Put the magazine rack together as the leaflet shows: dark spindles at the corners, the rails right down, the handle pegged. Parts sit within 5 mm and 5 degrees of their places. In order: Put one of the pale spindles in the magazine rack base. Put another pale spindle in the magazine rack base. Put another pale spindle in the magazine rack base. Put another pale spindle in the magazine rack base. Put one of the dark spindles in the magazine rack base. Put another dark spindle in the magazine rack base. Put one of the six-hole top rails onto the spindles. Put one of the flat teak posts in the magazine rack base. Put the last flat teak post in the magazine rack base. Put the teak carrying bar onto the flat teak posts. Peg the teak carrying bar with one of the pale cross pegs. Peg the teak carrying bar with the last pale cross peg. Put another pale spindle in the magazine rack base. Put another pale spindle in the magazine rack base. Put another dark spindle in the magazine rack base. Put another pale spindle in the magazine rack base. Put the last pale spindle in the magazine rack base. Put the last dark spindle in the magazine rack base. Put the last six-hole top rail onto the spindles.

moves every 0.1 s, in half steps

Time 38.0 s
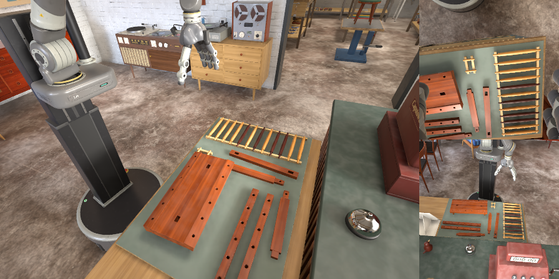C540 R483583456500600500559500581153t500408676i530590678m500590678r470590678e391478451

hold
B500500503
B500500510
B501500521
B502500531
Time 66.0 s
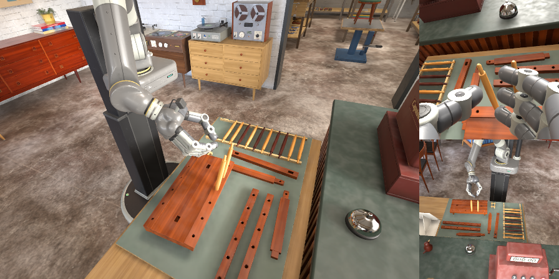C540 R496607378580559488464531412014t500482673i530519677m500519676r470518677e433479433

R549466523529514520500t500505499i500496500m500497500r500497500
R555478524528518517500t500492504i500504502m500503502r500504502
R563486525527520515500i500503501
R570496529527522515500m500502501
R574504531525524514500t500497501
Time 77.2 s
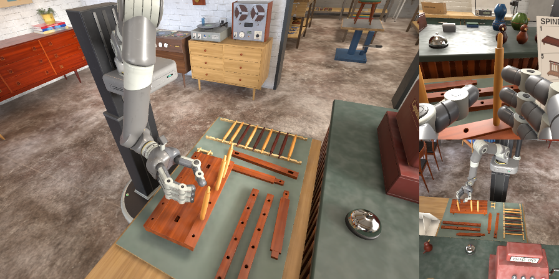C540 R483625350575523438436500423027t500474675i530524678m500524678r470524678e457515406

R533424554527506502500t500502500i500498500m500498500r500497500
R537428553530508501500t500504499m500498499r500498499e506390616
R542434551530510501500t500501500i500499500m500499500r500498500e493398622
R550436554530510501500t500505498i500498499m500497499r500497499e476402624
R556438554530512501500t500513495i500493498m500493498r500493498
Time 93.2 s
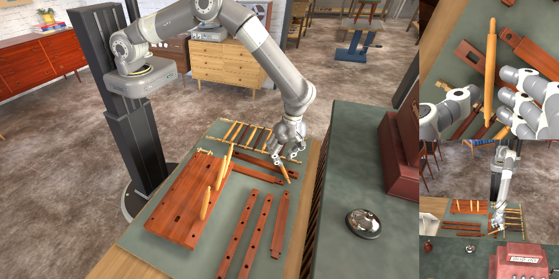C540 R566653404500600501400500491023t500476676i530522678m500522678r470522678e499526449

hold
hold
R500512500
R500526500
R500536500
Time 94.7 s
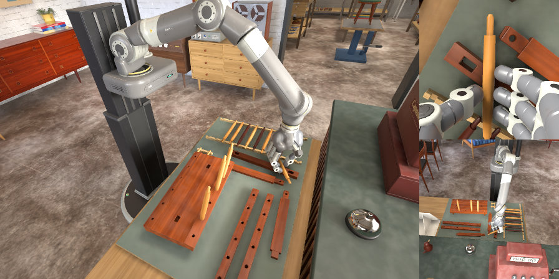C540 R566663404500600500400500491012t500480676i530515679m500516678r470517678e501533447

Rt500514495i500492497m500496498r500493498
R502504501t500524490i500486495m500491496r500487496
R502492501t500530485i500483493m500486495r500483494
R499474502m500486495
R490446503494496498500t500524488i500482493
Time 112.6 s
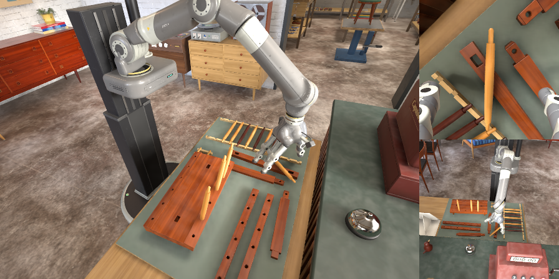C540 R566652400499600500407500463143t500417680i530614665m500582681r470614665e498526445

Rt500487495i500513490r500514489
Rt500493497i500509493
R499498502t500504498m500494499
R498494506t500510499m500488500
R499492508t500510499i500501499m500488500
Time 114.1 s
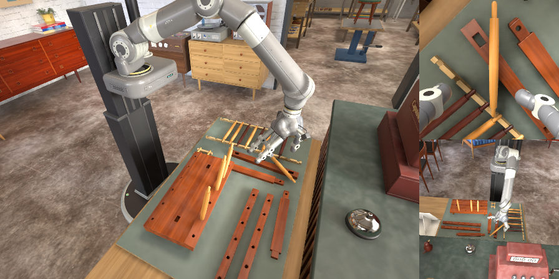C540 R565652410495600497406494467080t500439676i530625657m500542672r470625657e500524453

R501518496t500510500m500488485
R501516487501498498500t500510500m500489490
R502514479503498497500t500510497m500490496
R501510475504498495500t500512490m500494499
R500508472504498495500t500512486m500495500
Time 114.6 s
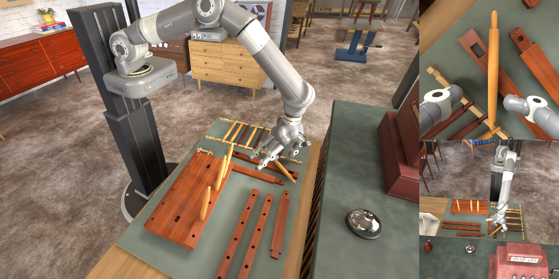C540 R565656405497600499406497465048t500456670i530625657m500527660r470625657e500528449

R501506477t500512485
R502502484501498496500t500510490
R501498487t500508495
R501496487501498498500t500506499
R502498490503498499500t500505501
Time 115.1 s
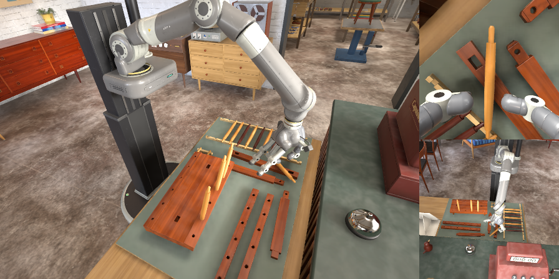C540 R566657401499600501407500463032t500470657i530625657m500525660r470625657e499530445

Rt500504501
hold
hold
R498512499
R499526497498498499500
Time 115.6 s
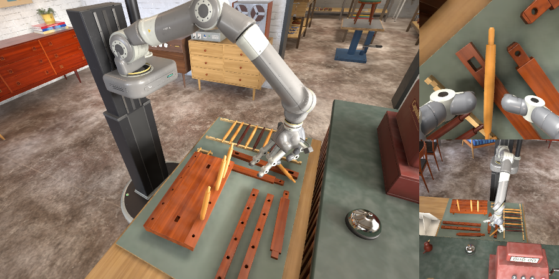C540 R566659400499600501407500463029t500473658i530625657m500525660r470625657e499531444

R498536499
R499540502
R500534500
R498522499
R501508498
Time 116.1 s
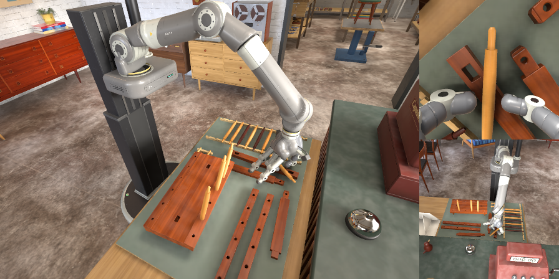C540 R565667400499600501407500462029t500473658i530625657m500525660r470625657e501536443

R500502500
hold
Rt500503500m500496500
Rt500504500m500495500
Rm500495500
Rt500504500m500495500
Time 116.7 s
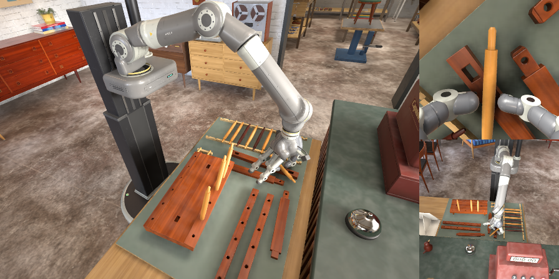C540 R566667400500600501407500462021t500476658i530625657m500520660r470625657e501537443

Rm500495500
Rt500503500m500495500
Rt500504500m500495500
Rt500504500m500495500
Rt500500499m500499499
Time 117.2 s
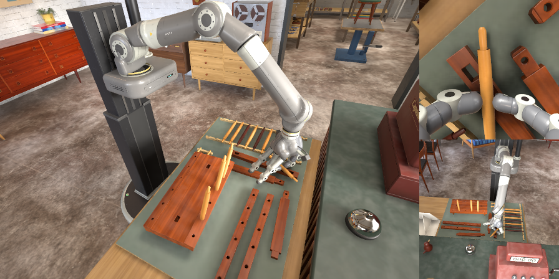C540 R566667400500600500407500462011t500480659i530625657m500514661r470625657e501537443

Rt500502498i500498502m500495497r500498502
Rt500504496i500493506m500491494r500493506
Rt500506496i500493506m500489494
Rt500506497i500492506m500491496r500492506
Rt500507497i500492506m500491496r500492506
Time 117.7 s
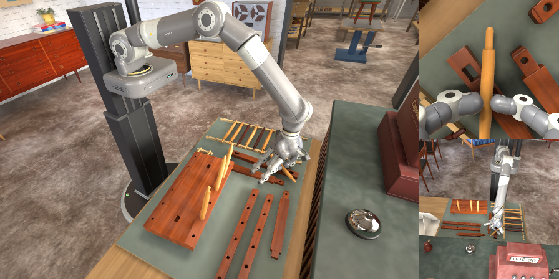C540 R566667400500600500407500462008t500481657i530616664m500512659r470616664e501537443

Ri500492506r500492506
Ri500492505m500490495r500492505
Ri500492505r500492505
R500500500i500492505r500492505
R500488500i500492505r500492505
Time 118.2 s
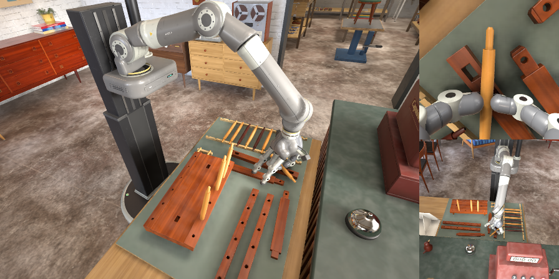C540 R565666400499600500407499462008t500481657i530604672m500512659r470607670e501537443

R501470498501500498500i500492504r500492505
R498442489498500495500
R494420476490498492500
R490418464482496485500i500497501r500498501
R487426456476494480500e463414513
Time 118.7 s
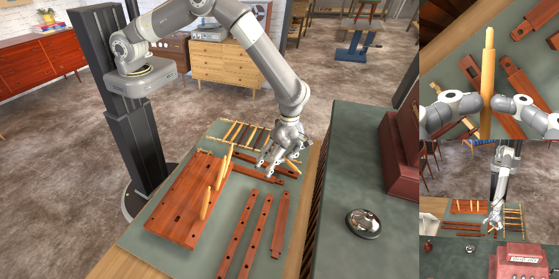C540 R564649394509599491408505460008t500481657i530596676m500512659r470600675e496521446

R485434451472494478500
R481438450472494478500
R476440450469492480500
R472436446469492480500
R466434444469492481500
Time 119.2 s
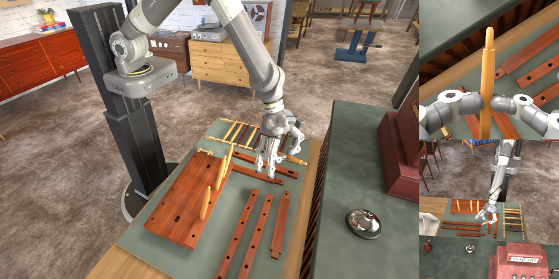C540 R558630379531589465414511451008t500481657i530595676m500512659r470599675e485502450

R460434442468492483500
R456432442468492483500
R450432442467494485500
R443434442466494487500
R440436445466496489500
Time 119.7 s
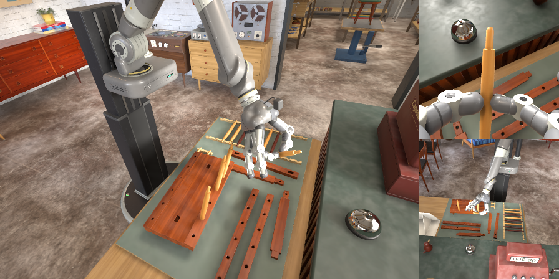C540 R545611362545568443419505442008t500481657i530595676m500512659r470599675e475490454

R433440446467498491500
R426446452466502493500e493488523
R419458455464506494500e511500528
R416468461464510494500e522512521
R417488470465516497500
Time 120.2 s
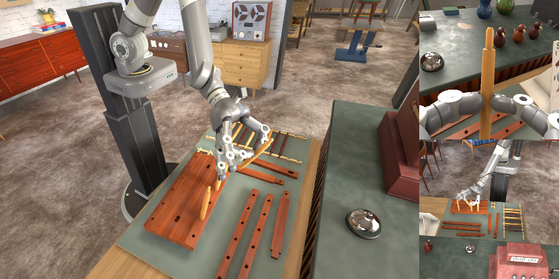C540 R523598349546544423416492446008t500481657i530595676m500512659r470599675e473488459

R418506479467520498500
R427526489469524497500
R436542494471528497500
R446554501474532496500
R455564506477532493500e592620529
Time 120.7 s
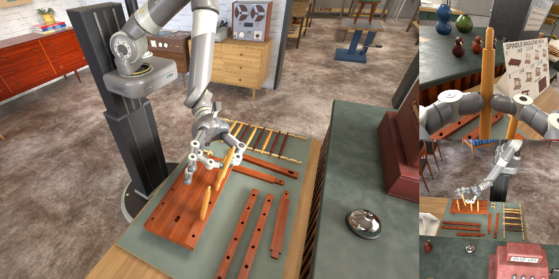C540 R504607347525520405406483471008t500481657i530595676m500512659r470599675e491505462

R461576511479530492500e583630528
R468582511481526493500
R479568509489518496500
R490546505494510498500
R497524503
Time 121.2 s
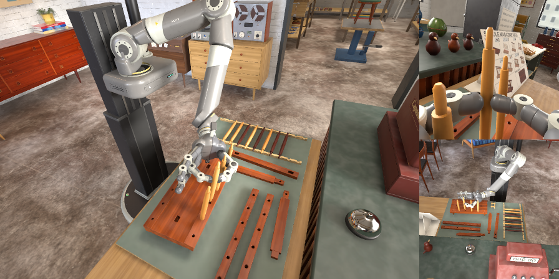C540 R497623349510508401402485489008t500481657i530595676m500512659r470599675e506532466

hold
hold
hold
R499510504
R497518507
R495524507498498499500
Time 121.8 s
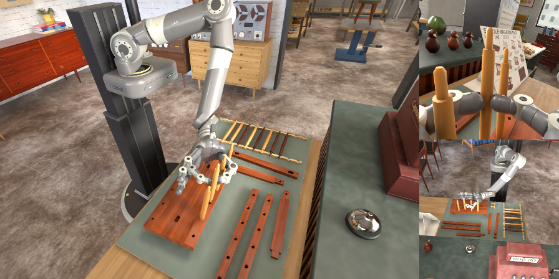C540 R497625350510508401402485489008t500481657i530595676m500512659r470599675e507535467

R496528505
R495528502500500500500
R496524500
R497514501
hold
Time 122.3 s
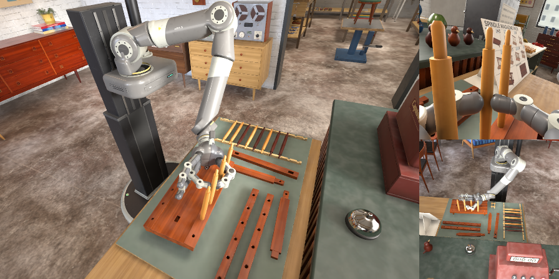C540 R496632351511507401402485488008t500481657i530595676m500512659r470599675e509542467

hold
Rt500503499m500495498
R500502500t500500499m500499500
Rt500498500m500501500
Rt500497500m500503500
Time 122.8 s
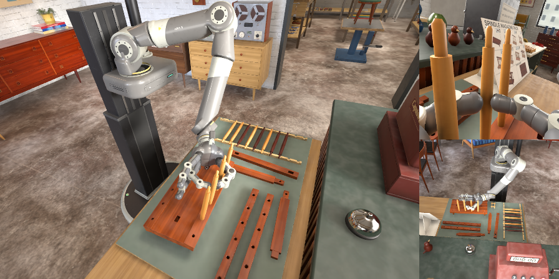C540 R496632351511508401402485488009t500480657i530595676m500512659r470599675e509542467

Rt500496500m500505500
R499500502t500493500i500514493m500511500r500512493
R498498512t500495500i500520489r500518488
R496498526i500520488r500518487
R496496550i500515489r500512491
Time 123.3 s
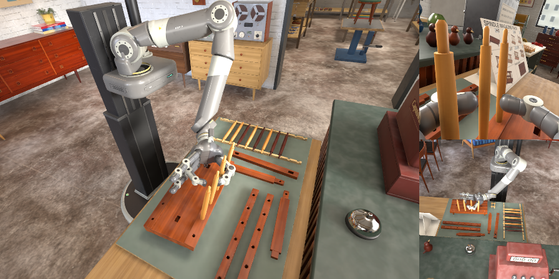C540 R495631355510508401402485489026t500474657i530615665m500523660r470617663e509542469

R495494573t500499501i500510492r500509493
R496494593i500507494r500506495
R491492601e496482571
R488492598e493480568
R488492586t500503499
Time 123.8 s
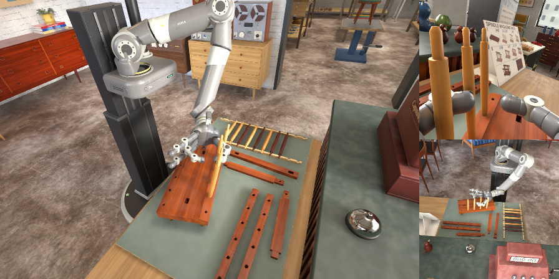C540 R493630379511508401402485488030t500471659i530624658m500524660r470624657e508537486

R493494562t500504499i500501499
R496498539t500504498
R496500522t500506498
Rt500506498
Rt500506498
Rt500506498
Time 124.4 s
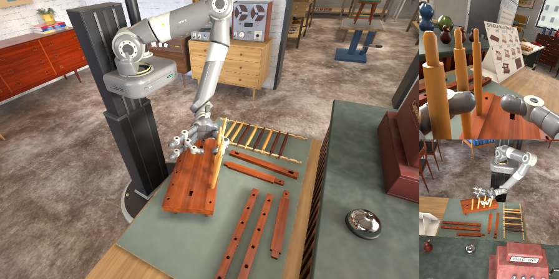C540 R492629386511508401402485488028t500473658i530624657m500524660r470624657e507536494

Rt500501500m500501501
Rt500494507i500496504m500507507r500496504
Rt500475518i500485511m500528518r500485511
Rt500451519i500474517m500551519r500475517
R499500502t500448511i500471516m500556509r500475515
Ri500480510r500480510
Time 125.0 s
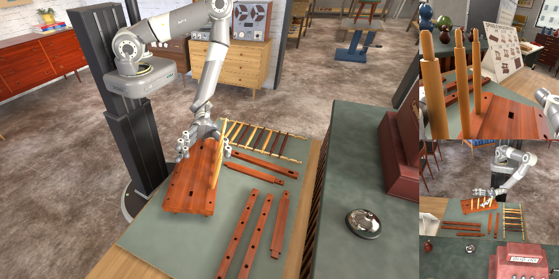C540 R492629387511508401402485488135t500423680i530597675m500580680r470599674e507536494

Ri500490505m500518497
Rt500486496
Rt500488496
R502498501t500498498i500495501m500495500r500495501
R507494505504500500500t500513500i500487500m500488500r500487500
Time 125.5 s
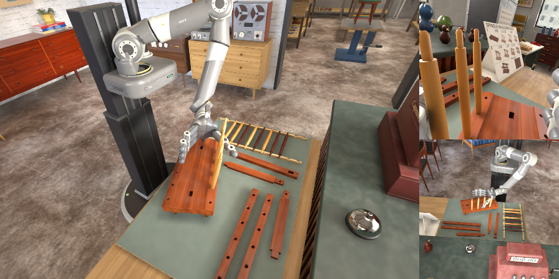C540 R492629387511508401402485488153t500408676i530588679m500587678r470588678e507536494

R513488511510500497500m500488500r500488500
R525488525521498495500t500510499i500490499m500489499r500489499
R536492533530498495500t500507499i500489500m500489500r500489500
R540494535533498492500t500506499i500488500m500488500r500488500
R538494534536498490500t500506499i500488500m500488500r500488500
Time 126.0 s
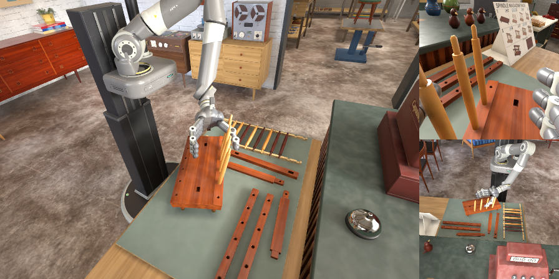C540 R499627393514530406402494484119t500425677i530568678m500567678r470567678e499515489

R540496535539496489500t500507499i500488500m500488500r500488500
R542498536539496489500t500507499i500488500m500488500r500488500
R545500534539498489500t500508500i500488500m500488500r500488500
R546502535537498488500t500509500i500488500m500488500r500488500
R549502534537498488500t500510500i500488500m500488500r500488500
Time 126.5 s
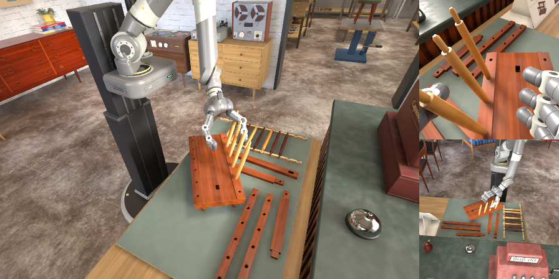C540 R511628403521559422402512482089t500437676i530549678m500549678r470549678e483494479

R549502534537500487500t500510500i500488500m500488500r500488500
R550502532537500487500t500510500i500488500m500488500r500488500
R552504533535500488500t500510500i500488500m500488500r500488500
R554506532535502488500t500511500i500488500m500488500r500488500
R554510532535504488500t500511500i500488500m500488500r500488500
